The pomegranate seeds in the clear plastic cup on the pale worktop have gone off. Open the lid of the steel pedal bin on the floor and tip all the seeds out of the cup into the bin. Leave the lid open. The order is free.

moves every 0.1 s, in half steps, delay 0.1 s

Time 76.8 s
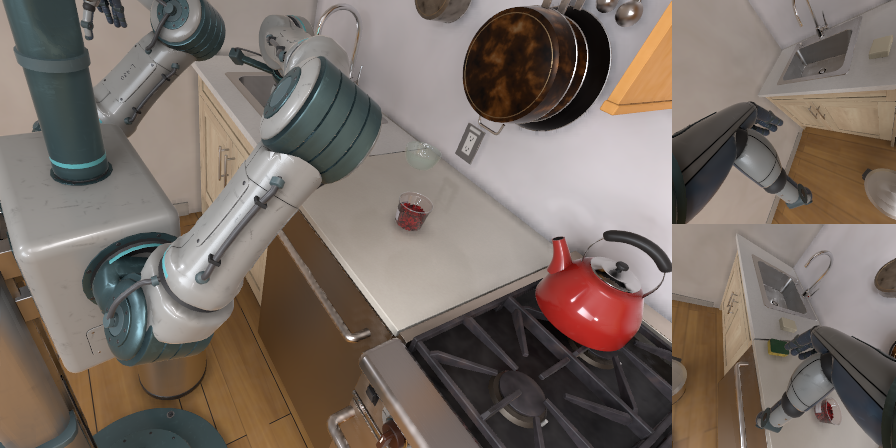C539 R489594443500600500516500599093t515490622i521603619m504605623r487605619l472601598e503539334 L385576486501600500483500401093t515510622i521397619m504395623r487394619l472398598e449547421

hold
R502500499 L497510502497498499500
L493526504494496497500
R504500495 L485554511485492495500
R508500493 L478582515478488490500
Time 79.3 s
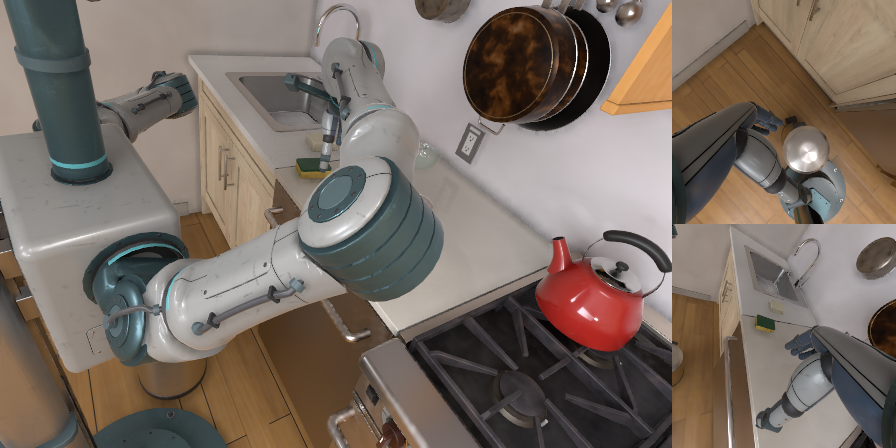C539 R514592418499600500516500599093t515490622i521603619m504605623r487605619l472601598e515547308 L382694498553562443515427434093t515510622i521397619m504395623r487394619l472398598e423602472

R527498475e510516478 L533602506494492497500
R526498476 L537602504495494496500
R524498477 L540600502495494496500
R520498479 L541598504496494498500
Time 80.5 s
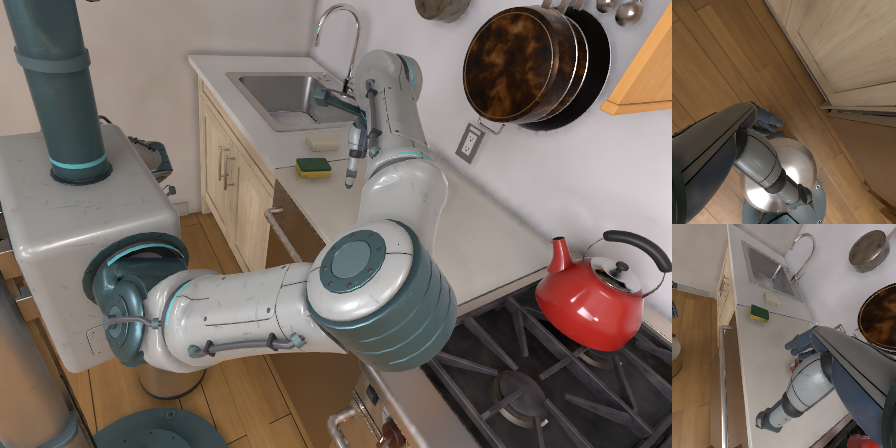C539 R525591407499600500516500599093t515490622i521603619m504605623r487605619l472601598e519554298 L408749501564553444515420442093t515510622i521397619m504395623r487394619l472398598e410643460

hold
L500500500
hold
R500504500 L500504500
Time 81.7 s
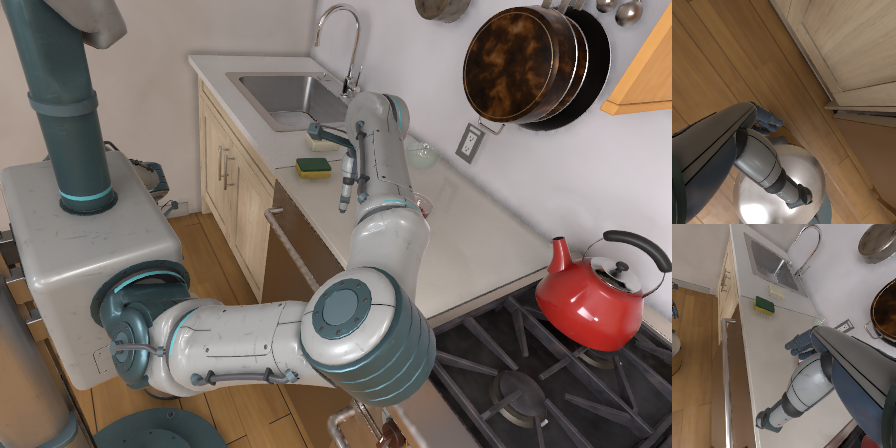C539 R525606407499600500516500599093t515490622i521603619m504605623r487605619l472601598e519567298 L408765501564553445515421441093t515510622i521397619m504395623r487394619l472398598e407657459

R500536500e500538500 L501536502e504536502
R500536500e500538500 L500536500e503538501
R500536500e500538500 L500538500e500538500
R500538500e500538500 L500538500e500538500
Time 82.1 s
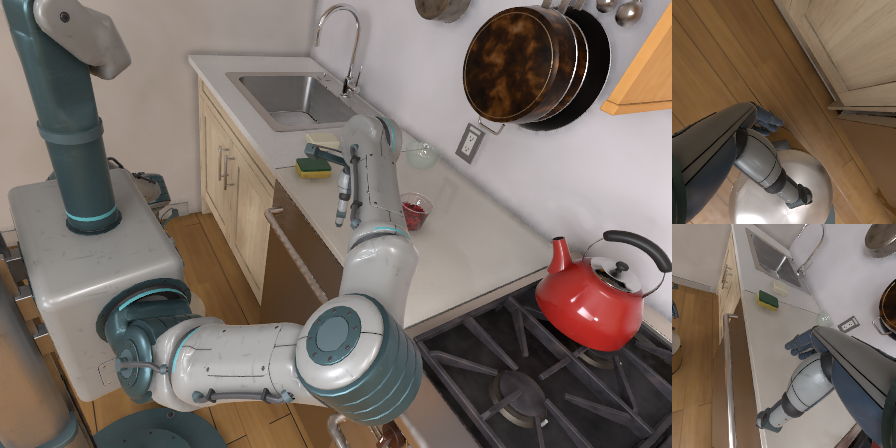C539 R525614407499600500516500599093t515490622i521603619m504605623r487605619l472601598e519576298 L408773501564553445515421441093t515510622i521397619m504395623r487394619l472398598e407666459

R500538500e500538500 L500538500e501538502
R500540500e500540500 L500540500e500540500
R500536500e498540501 L500536500e505536504
R500524500e497534502 L500524500e515524510
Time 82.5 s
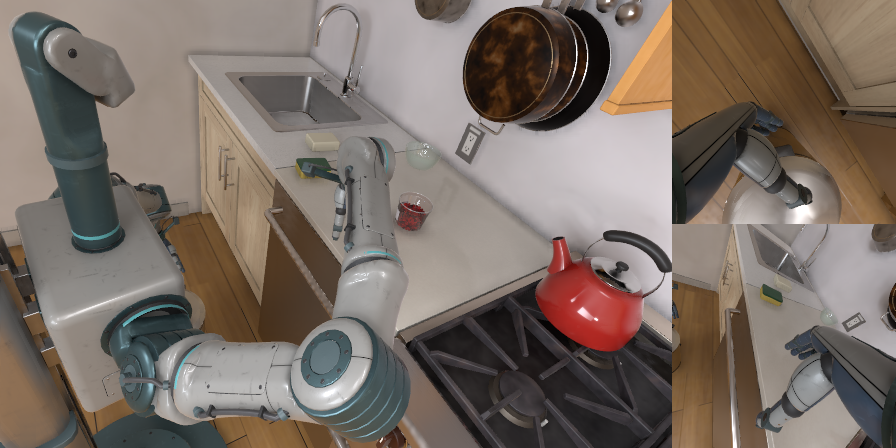C539 R525623407499600500516500599093t515490622i521603619m504605623r487605619l472601598e519584298 L408782501564553445515421441093t515510622i521397619m504395623r487394619l472398598e407674459

R500510500e498518501 L500510500e513512506
Le503504501
hold
hold
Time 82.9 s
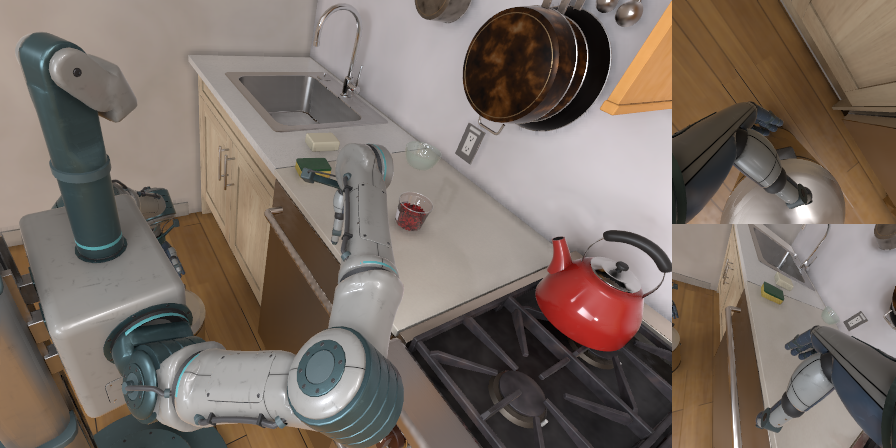C539 R525625407499600500516500599093t515490622i521603619m504605623r487605619l472601598e519589298 L408784501564553445515421441093t515510622i521397619m504395623r487394619l472398598e410678460

hold
L502516495
L505534488
L508550477501498497500
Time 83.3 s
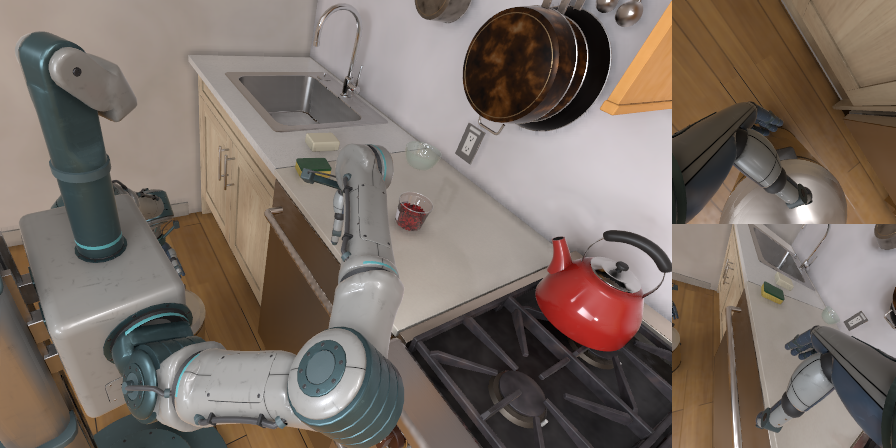C539 R525625407499600500516500599093t515490622i521603619m504605623r487605619l472601598e519589298 L408786500564553445515421441093t515510622i521397619m504395623r487394619l472398598e408679459

L512556468
L517538461
L518512460
L514488472501498502500
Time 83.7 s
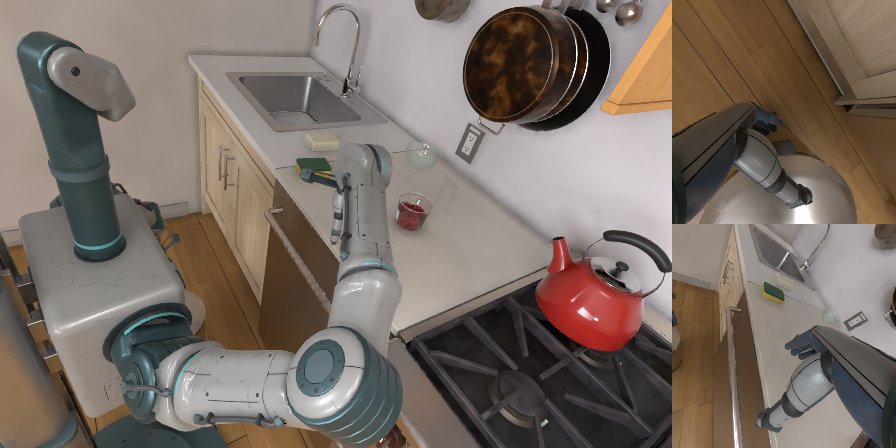C539 R525625407499600500516500599093t515490622i521603619m504605623r487605619l472601598e519589298 L411795493565553445514421441093t515510622i521397619m504395623r487394619l472398598e404685454

L505472485
L500464496
L500462500
L501462502
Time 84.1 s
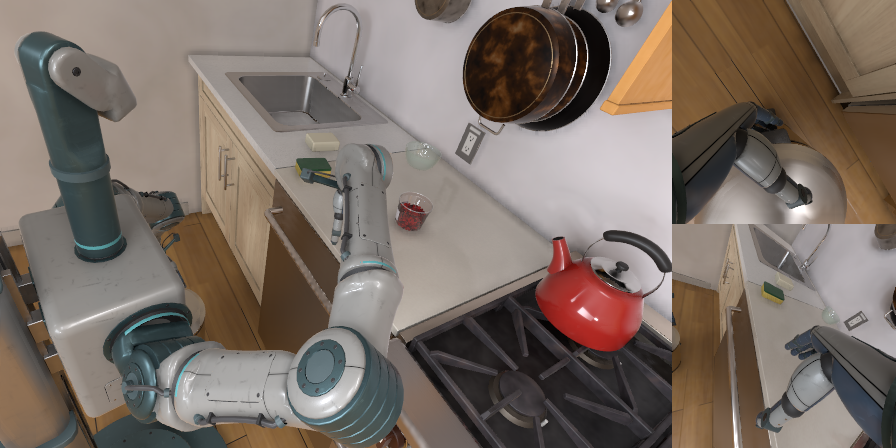C539 R525625407499600500516500599093t515490622i521603619m504605623r487605619l472601598e519589298 L412790490565553446516421441093t515510622i521397619m504395623r487394619l471398598e416678458

L502458499
L501446493
L502436487
L501420481496502498500e533428525
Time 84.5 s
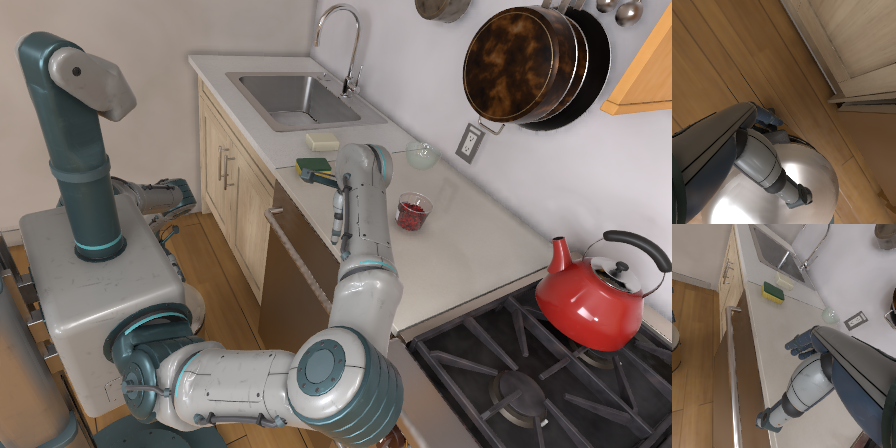C539 R525625408499600500516500599093t515490622i521603619m504605623r487605619l472601598e519589298 L413779489565553446516421441093t515510622i521397619m504395623r487394619l471398598e423669462

L501408477494500497500l501501501e530418524
L501402469491500496500
L502402462490502494500
L502404455490502494500
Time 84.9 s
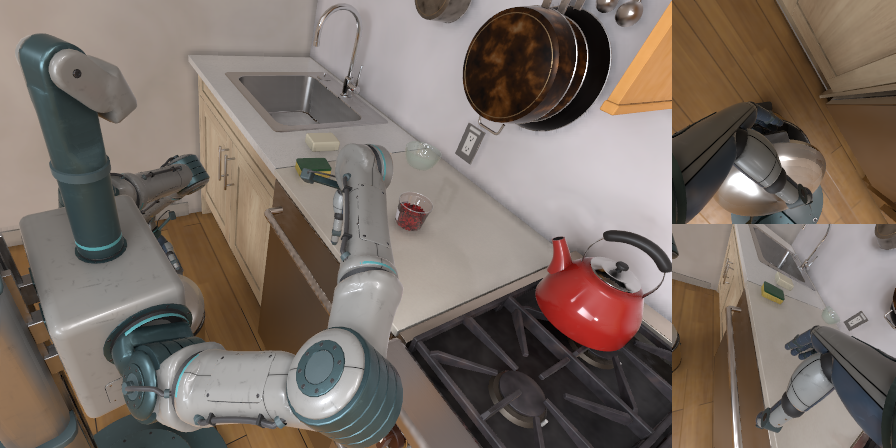C539 R525625407499600500516500599093t515490622i521603619m504605623r487605619l472601598e519589298 L413759483566550444514418444093t515510622i521397619m504395623r487394619l472398598e430652467

L503408448488500495500
L505414440487500494500
L504420431487500494500
L505428424487500494500l500502501
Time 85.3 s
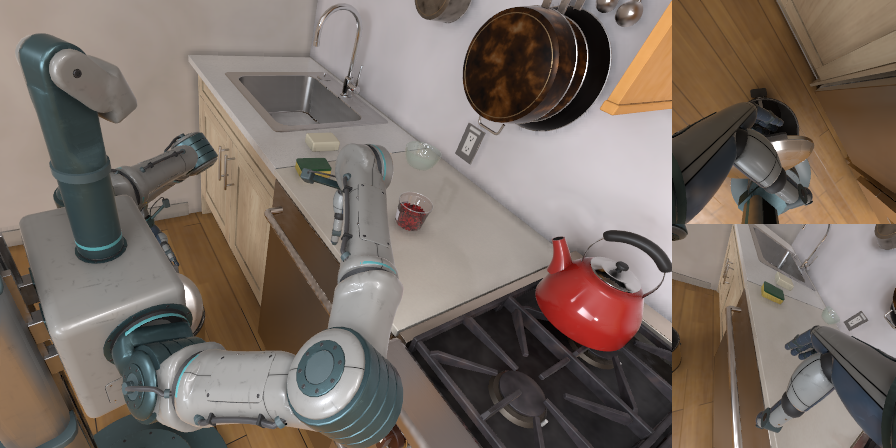C539 R525625407499600500516500599093t515490622i521603619m504605623r487605619l472601598e519589298 L414739470568543441511414450093t515510622i521397619m504395623r487394619l472398598e435636467

L505436416487500494500
L506446409489500493500
L507456406489500493500l500499500
L509464403489500493500
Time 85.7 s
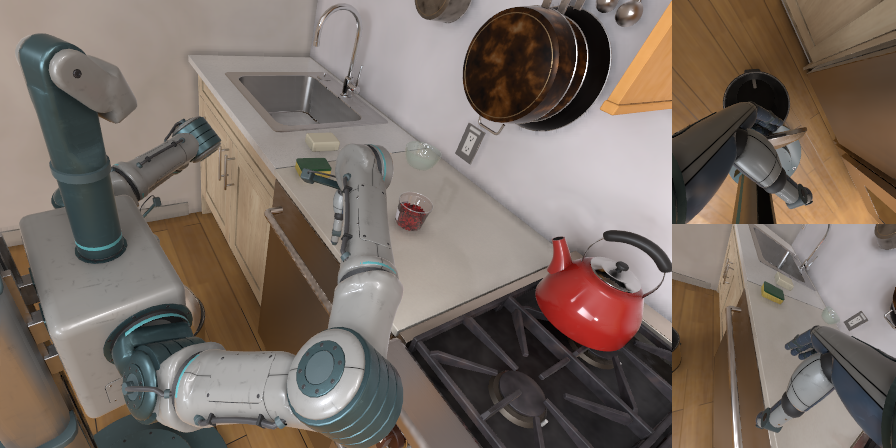C539 R525625407499600500516500599093t515490622i521603619m504605623r487605619l472601598e519589298 L416726451570535438507410457093t515510622i521397619m504395623r488393619l472400599e438624465

L508476406490500494500r500502501
L507486420
L506494441496502498500
L503498461r499501500
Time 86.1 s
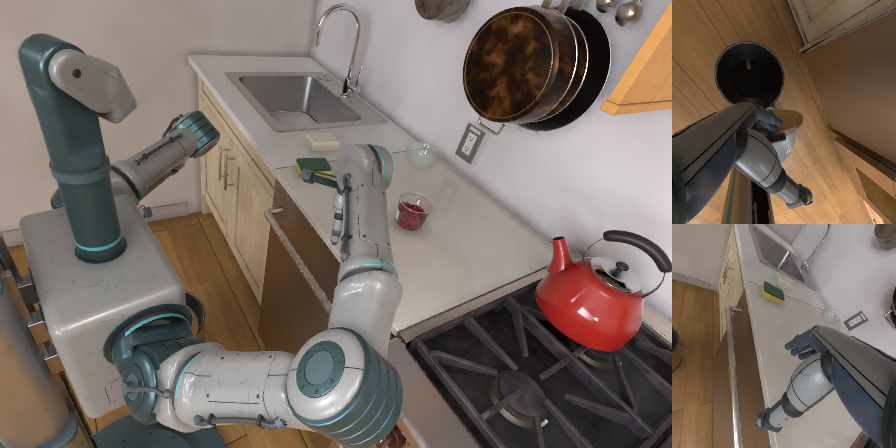C539 R525625407499600500516500599093t515490622i521603619m504605623r487605619l472601598e519589298 L418721433571530437505408462093t515510622i521397619m504395623r488394619l472399598e438620464

L502500478497500499500r500501500
L500500491r500500499
Lr500499500
Lr500499500
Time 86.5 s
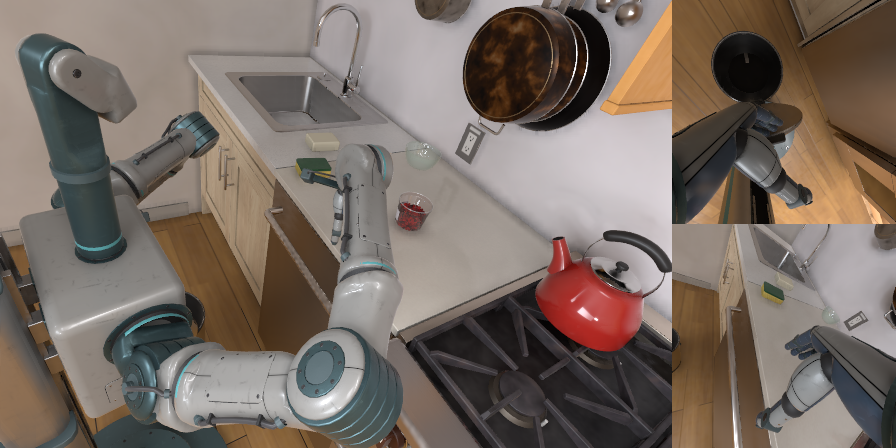C539 R525625407499600500516500599093t515490622i521603619m504605623r487605619l472601598e519589298 L418721428572528436504407463093t515510622i521397619m504395623r488395619l472399598e437621465

hold
L500500500
L505492502502504495500
L511480503502508487500
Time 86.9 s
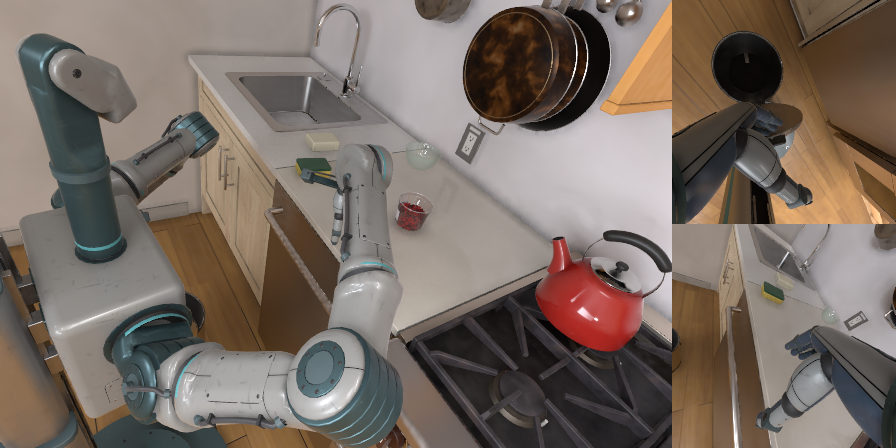C539 R525625407499600500516500599093t515490622i521603619m504605623r487605619l472601598e519589298 L418720428571528436503407463093t515510622i521397619m504395623r487394620l472399598e437621465

L519464505503512480500
L527452508505516472500
L533446509507516468500
L533444509507516468500
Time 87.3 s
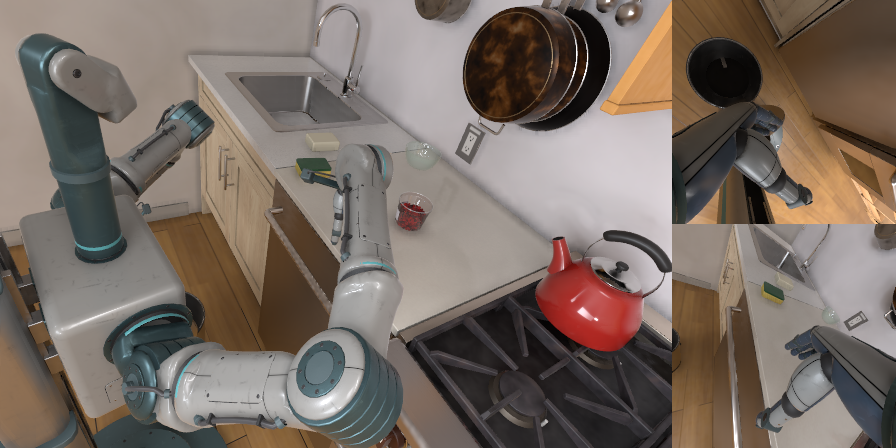C539 R525625407499600500516500599093t515490622i521603619m504605623r487605619l472601598e519589298 L423711429568518429484410461093t515510622i521397619m504395623r487394620l472399598e434615464

L533444509507516468500
L534444508506516467500
L537444509508514466500
L538444511510512465500e460454490
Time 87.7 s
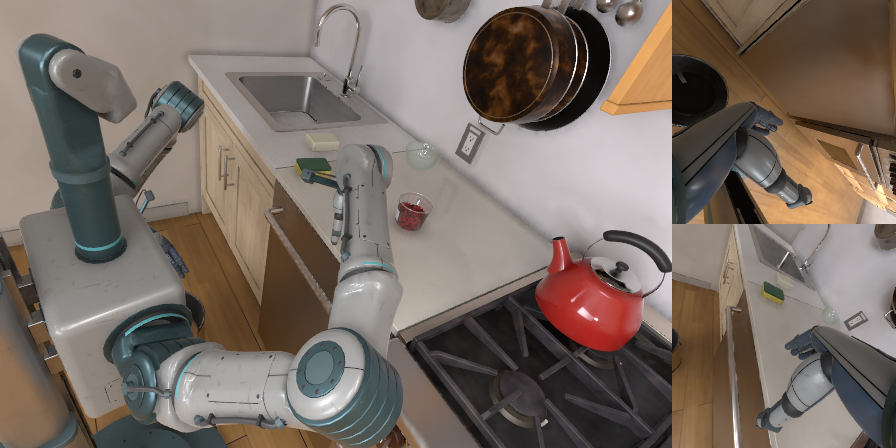C539 R525625407499600500516500599093t515490622i521603619m504605623r487605619l472601598e519589298 L430699431562507422458419459093t515510622i521397619m504395623r487394620l472399598e429604462

L539444508510510465500e457456490
L542444509510508465500
L542442509510508465500
L544442509510506465500
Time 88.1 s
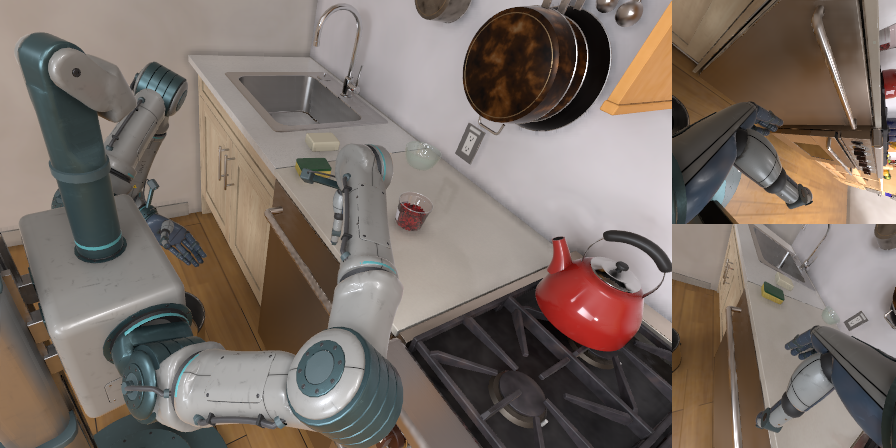C539 R525625407499600500516500599093t515490622i521603619m504605623r487605619l472601598e519589298 L439686433557498418436437457093t515510622i521397619m504395623r487394620l472399598e422594459

L547442510511504464500
L549442509511502464500
L551442508510500465500
L553442509510498465500
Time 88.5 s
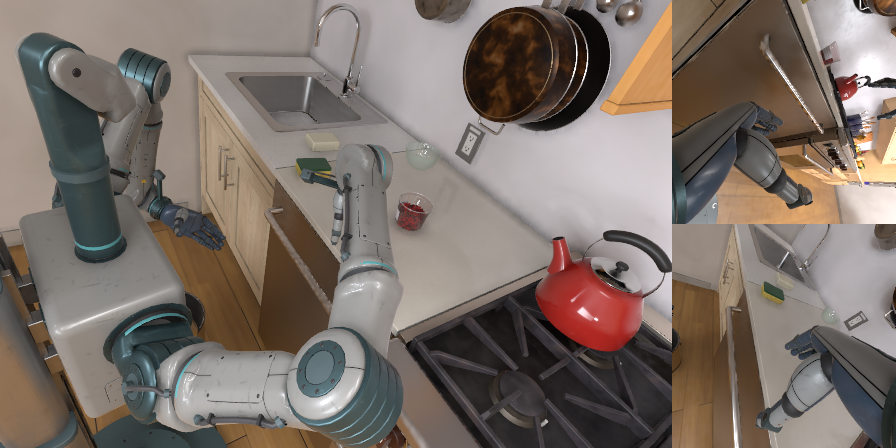C539 R525625407499600500516500599093t515490622i521603619m504605623r487605619l472601598e519589298 L449672435553490416420461455093t515510622i521397619m504395623r487394620l472399598e414587455

L556442510512496465500
L560440512512494465500
L564438512511492466500
L570436513511490466500
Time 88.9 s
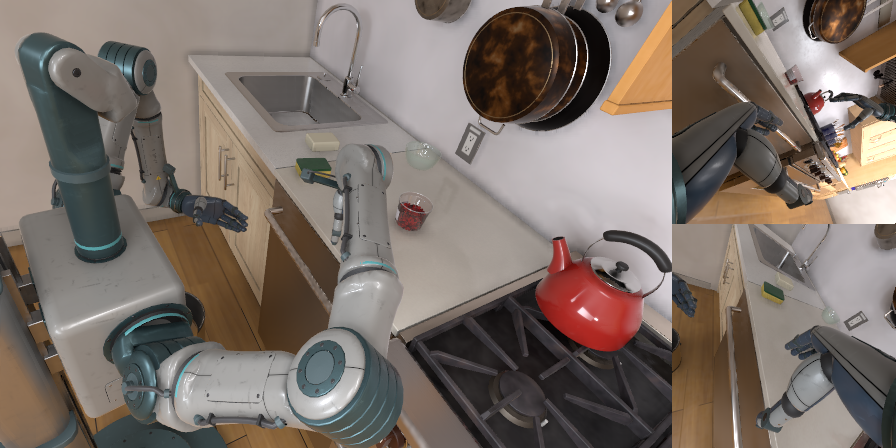C539 R525625407499600500516500599093t515490622i521603619m504605623r487605619l472601598e519589298 L462659437552484416414487450093t515510622i521397619m504395623r487394620l472399598e408583453

L575436515511486466500
L582436515510484469500
L585440516508482474500
L588444517508480477500e514498497
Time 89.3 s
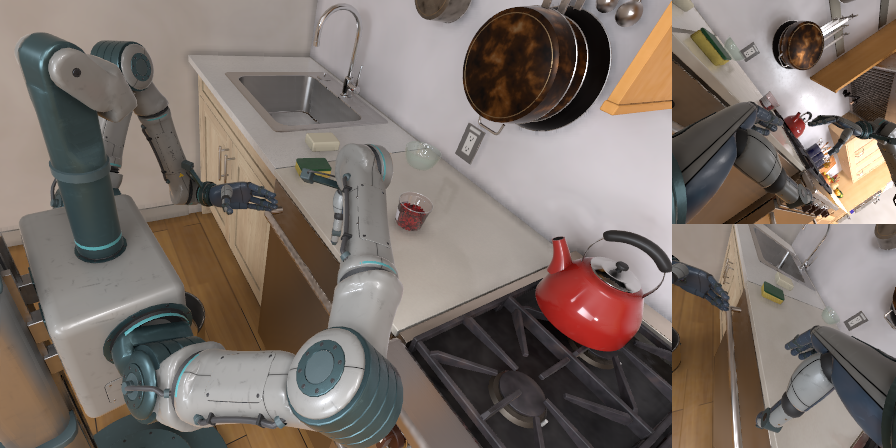C539 R525625407499600500516500599093t515490622i521603619m504605623r487605619l472601598e519589298 L479644440555478419419512442093t515510622i521397619m504395623r487394620l472399598e406582452

L591448519508478482500e526496492
L592452521506478487500e539490484
L595458522506478494500e550484474
L598464523504478500500e555484467
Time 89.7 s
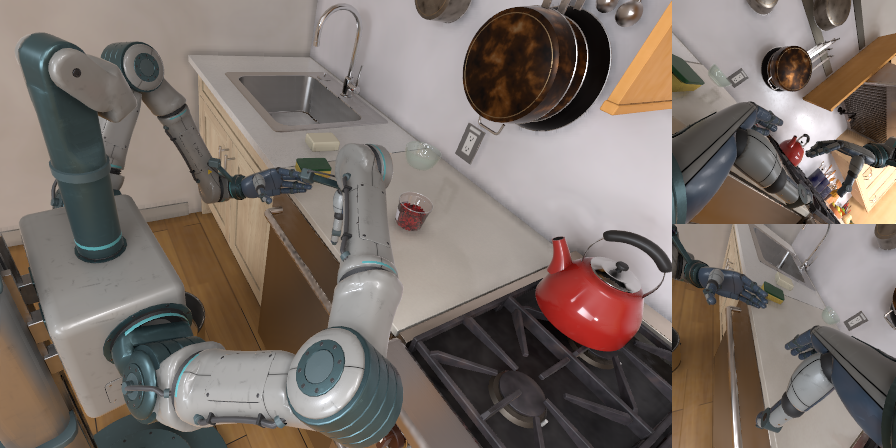C539 R525625407499600500516500599093t515490622i521603619m504605623r487605619l472601598e519589298 L499633445563475427431525432093t515510622i521397619m504395623r487394620l472399598e412581450

L601470523506478506500e558484460
L603476527506478510500
L604484529504480516500
L605492530506482522500
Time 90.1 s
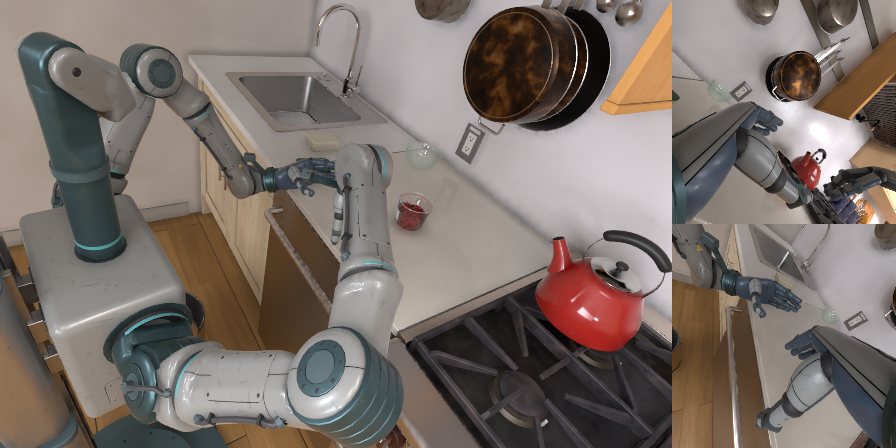C539 R525625407499600500516500599093t515490622i521603619m504605623r487605619l472601598e519589298 L521626450574481436441526424093t515510622i521397619m504395623r487394620l472399598e424578442

L604502533506484527500
L602510534507484528500
L602518534507486533500
L599526533508488534500
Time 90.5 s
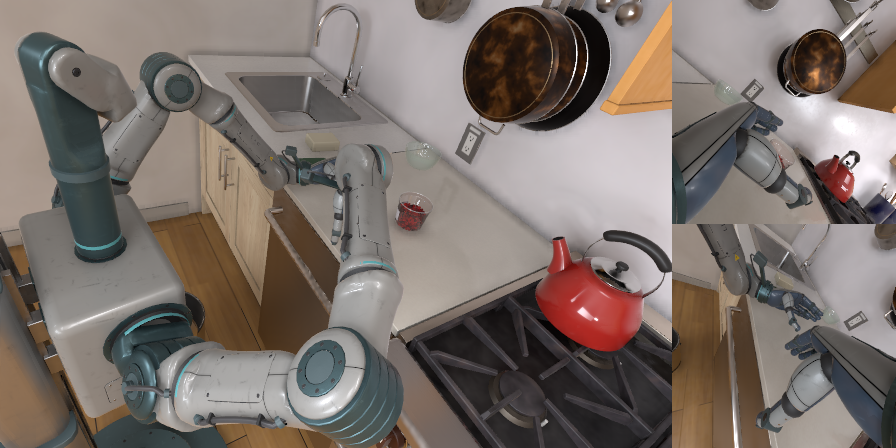C539 R525625407499600500516500599093t515490622i521603619m504605623r487605619l472601598e519589298 L544627458582499443444519419093t515510622i521397619m504395623r488394620l472399598e436578434

L593532534508488534500
L585534532507490533500
L562530524505492525500
L539522517503494517500
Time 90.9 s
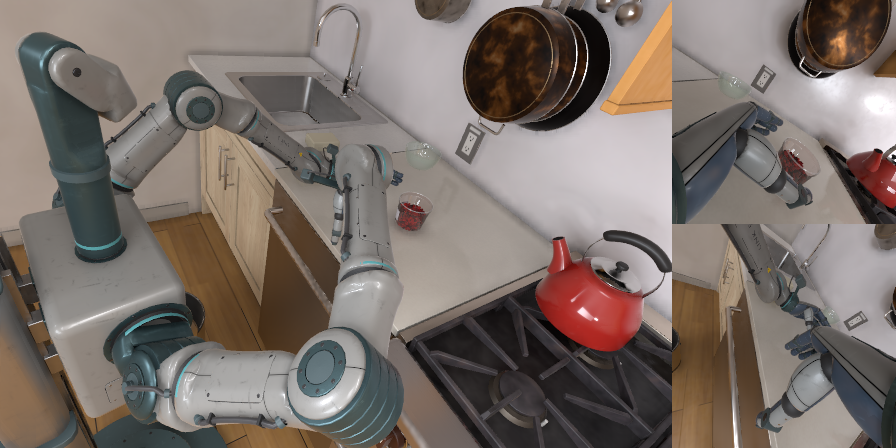C539 R525625407499600500516500599093t515490622i521603619m504605623r487605619l472601598e519589298 L563634464583521448445510417093t515510622i521397619m504395623r488394620l472399598e446584431

L518512508
L505506502502496503500
hold
hold
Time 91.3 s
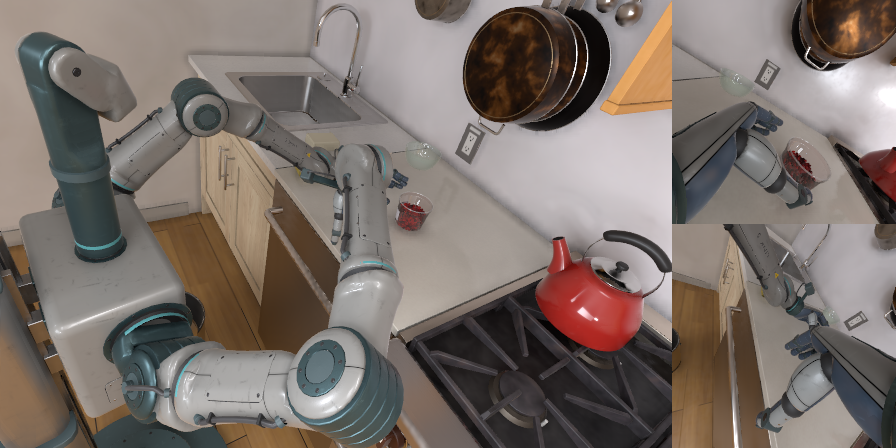C539 R525625407499600500516500599093t515490622i521603619m504605623r487605619l472601598e519589298 L567636466583526450447509416093t515510622i521397619m504395623r488394620l472399598e449587431

L499500503
Lt500503500i500495498m500498499
Lt499511497i500491495m500490495r500495497l499498499
Lt499520491i500480487m500482489r500486492l499494496
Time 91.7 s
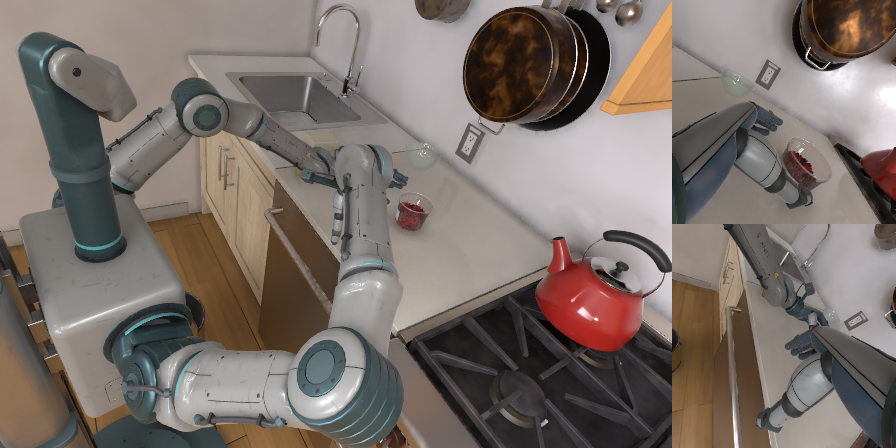C539 R525625407499600500516500599093t515490622i521603619m504605623r487605619l472601598e519589298 L567636466583526451447509416093t515512622i521394618m504394622r488394619l472399598e450587431

Lt500522486i500478482m500476483r500480486l498486489
Lt500516487m500485487r500479484l497481482
Lt500509490i500492491
Lt500503495m500497496r500493493
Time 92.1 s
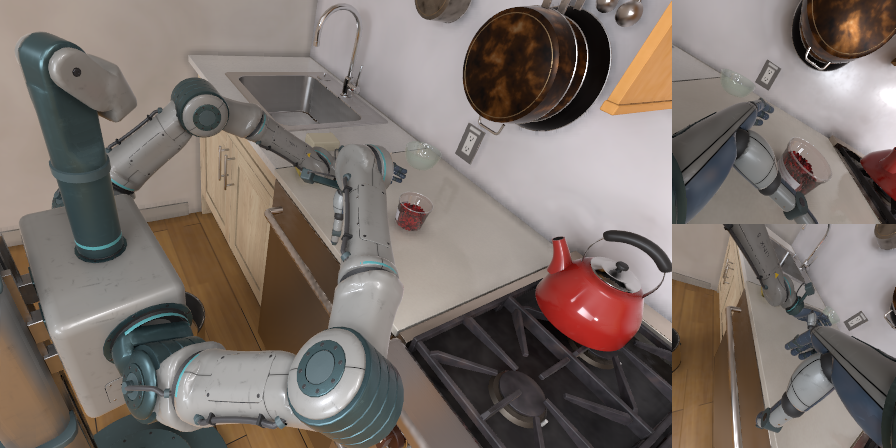C539 R525625407499600500516500599093t515490622i521603619m504605623r487605619l472601598e519589298 L567636466583526451447509416093t515536608i521371601m504371606r487372604l469382584e449587431

Ll499496495
Lt500499500i500501501m500499499r500500499l500498498
L502502499
L503504498m500501501r500503503l501502502
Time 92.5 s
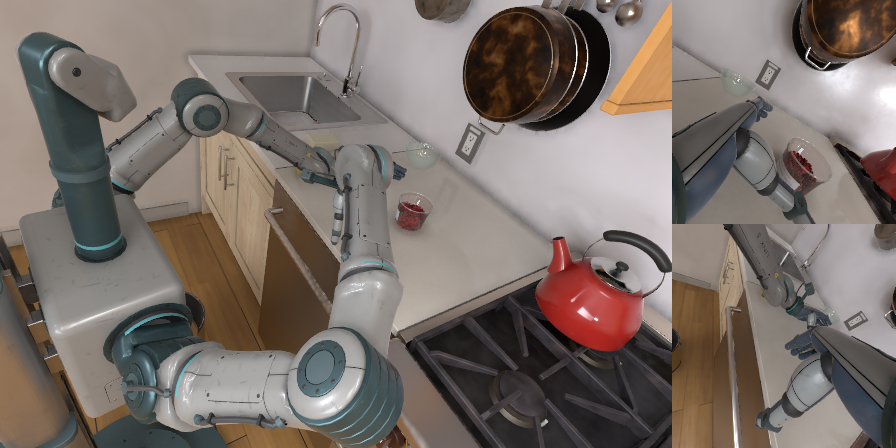C539 R525625407499600500516500599093t515490622i521603619m504605623r487605619l472601598e519589298 L567636466583526451447509416093t515537605i521370599m504368603r487368600l468377578e450587431

L503506498t500494505i500503502m500503502r500503503
L505508497t500495503i500504504m500505504r500504504l501503504
L507508496i500504504m500505504r500504503l500501502
L507508496t500498501i500500501m500501500r500505504l501503504
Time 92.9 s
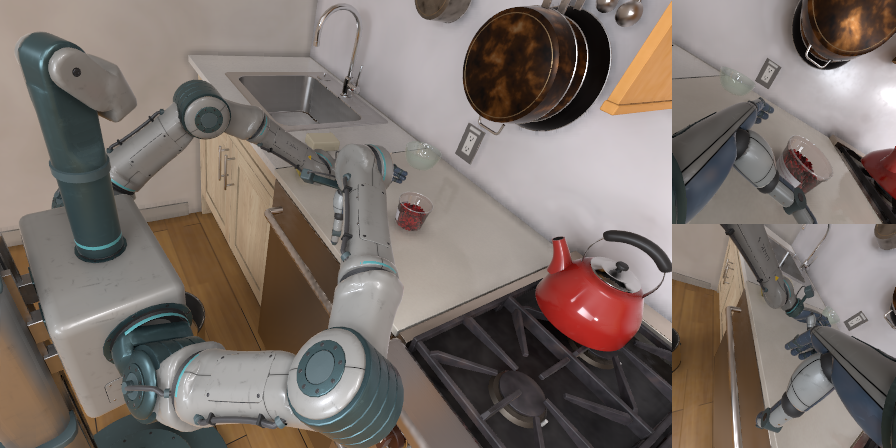C539 R525625407499600500516500599093t515490622i521603619m504605623r487605619l472601598e519589298 L568638466583526451447508415093t515532608i521374603m504372606r487372603l469379581e450588431

L506508494t501486509i500506504m500504502l501503504
L508510493t501497504i500505505m500504504r500504504l501503504
L510510494t500498504i500505505m500503504r500504503l501503503
L512508493t500499501i500504503m500502503r500505504l501504504
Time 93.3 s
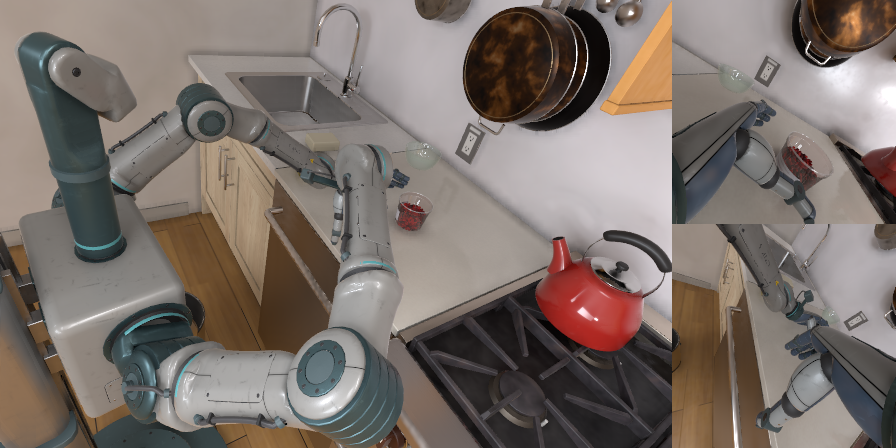C539 R525625407499600500516500599093t515490622i521603619m504605623r487605619l472601598e519589298 L569640464583526451447508416093t515525614i521379607m504377610r488377608l470383585e452589431

L512506493i500505503m500504503r500504503l501504504
L514508492i500507504m500505504r500504503
L516508491m500505504r500504503l500503503
L519508489500498500500t500499500i500504503m500504503r500505503l500504504
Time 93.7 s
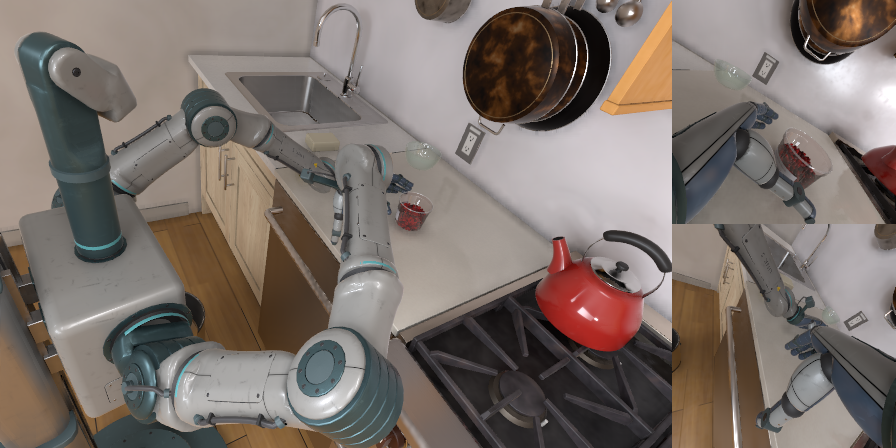C539 R525625407499600500516500599093t515490622i521603619m504605623r487605619l472601598e519589298 L572641463583526451447508416093t515523615i521385612m504381614r488382612l471387589e454591430

L523506487t500502499i500503502m500505503r500504503l500504504
L526506485t500506497i500503502m500505503r500504503l500505504
L528504484i500503502m500504503r500503502l500503502
L528502484t500490504i500503501m500501500
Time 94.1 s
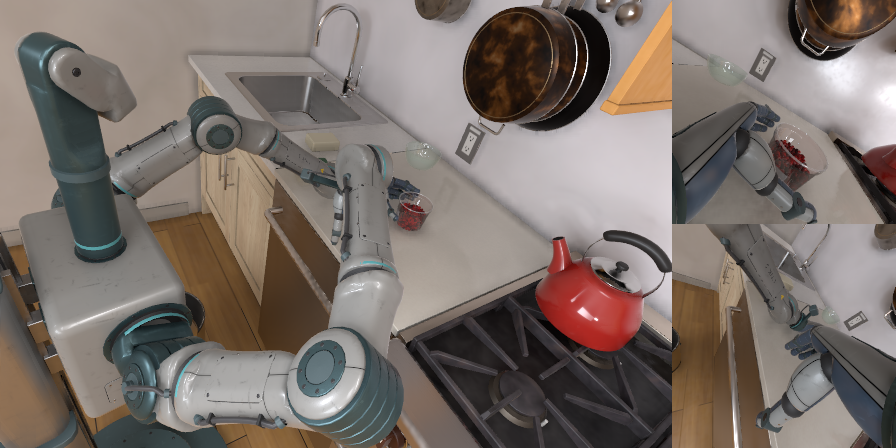C539 R525625407499600500516500599093t515490622i521603619m504605623r487605619l472601598e519589298 L577643460583526451448508415093t515526615i521389614m504387618r488387616l471392594e457594429

L519502489t501474508i500509502m500504500
L510502494t500495502i500501501m500502502
L505500497t500501499m500501501
L501500497t500499500i500496499m500499500
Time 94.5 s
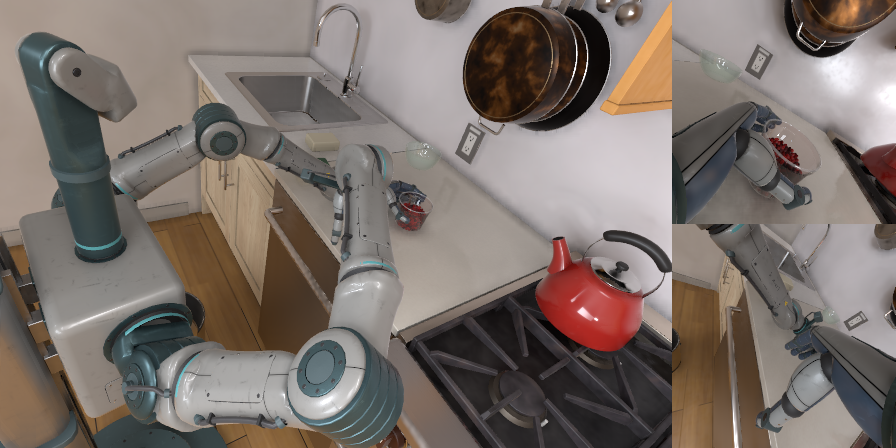C539 R525625407499600500516500599093t515490622i521603619m504605623r487605619l472601598e519589298 L581643458583526451448508415093t515512620i521394616m504390620r488389616l471393595e459596428

Lt501477504i500509502m500506501
Lt500498501i500502501m500501501
Lt500506500i500500501m500502502r500505503l500504503
Lt500501500i500504503m500508503r500512503l500509506
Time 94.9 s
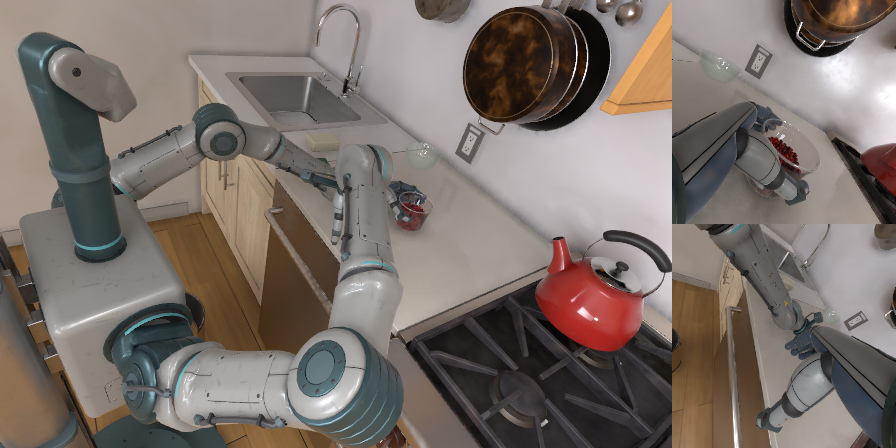C539 R525625407499600500516500599093t515490622i521603619m504605623r487605619l472601598e519589298 L581643458583526451448508415093t515505622i521396618m504392620r488389616l471393595e459596427

Li500508503m500510502r500513502l500509506
Lt500491500i500505502m500510501r500511501l501508504
Lt500497500i500495498m500513500r500512500l501507503
Li500495498m500501500r500503500l500502501
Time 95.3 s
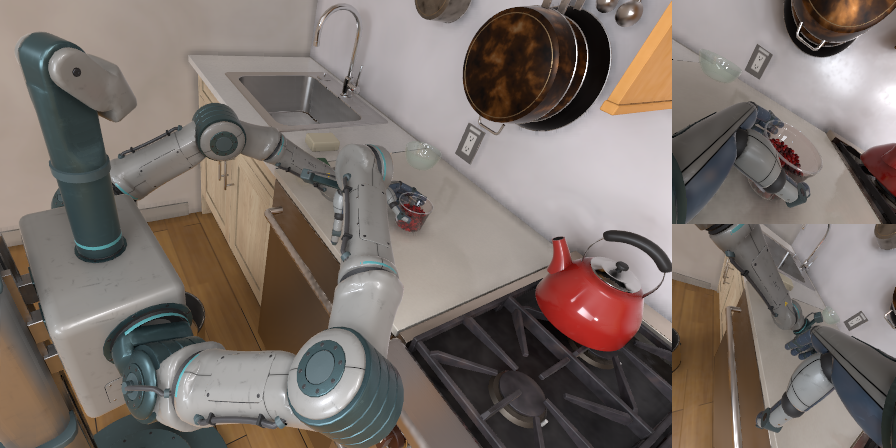C539 R525625407499600500516500599093t515490622i521603619m504605623r487605619l472601598e519589298 L581643458583526451448508415088t515504622i521400620m504403623r488404619l472404601e459596427

Lt500488501i500504501m500500501r500497500l500499500
Lt501475500i500511503m500502500
L498496501t501468498i500514503m500507500
L493484504t501471498i500514503
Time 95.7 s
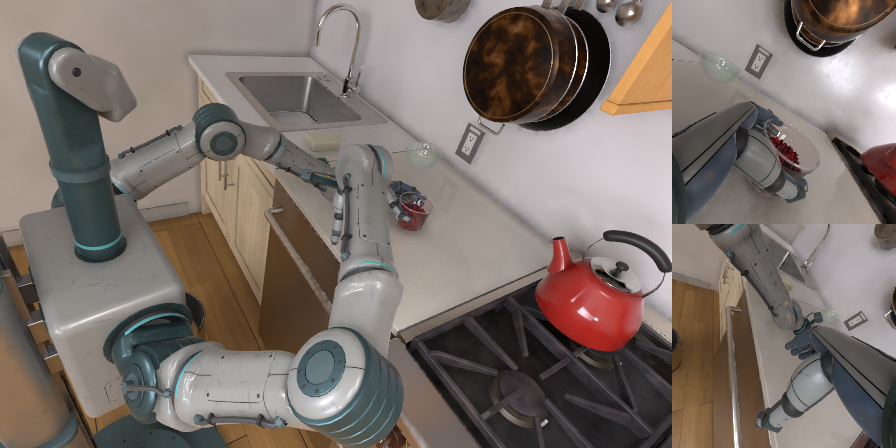C539 R525625407499600500516500599093t515490622i521603619m504605623r487605619l472601598e519589298 L581643458583526451448508415081t515498622i521398619m504406623r488403620l472404601e459596427

L482470505t502470497i500517504m500509500r500503500l500502501
L457456513i500515504m500508500
L430452519t503471497m500508500r500503500l500502501
L413454524t503469496i499516503m500508499r500502500l500502501
